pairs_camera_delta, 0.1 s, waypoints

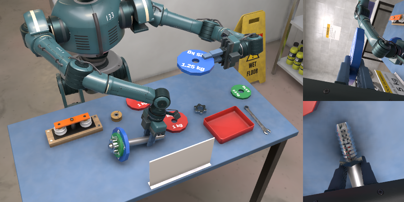R -14 155 1329, -24 79 57, 45 61 -65, 27. L 190 -146 1179, -91 29 -30, 0 71 70, 14. Base. Camera 1056, 0 -72 -69

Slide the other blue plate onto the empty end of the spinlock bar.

R: position x=-4 y=-7 z=-7 rotation rx=+2.0 ry=+3.1 rz=-3.0 grip=-19 | L: position x=-1 y=-2 z=-1 rotation rx=-0.5 ry=-0.4 rz=+0.4 grip=-14 | base forward=+0 left=+0 turn_left=+0.0
